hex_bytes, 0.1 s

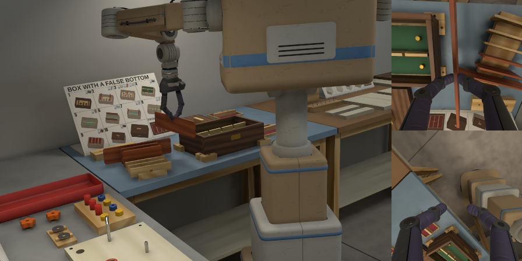R 502 308 1687, 1 100 0, -13 0 -99, 34, tips 0 -25 146, 0 25 147. L -110 402 1647, 0 100 0, -79 0 -61, 0, tips 0 6 145, 0 -9 146. Base. Camera 1381, -2 27 96, 100 7 0

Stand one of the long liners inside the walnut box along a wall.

800800800800800800BA880080080080080080084D73D7EC8048039C3FFF800800800800800800800800800
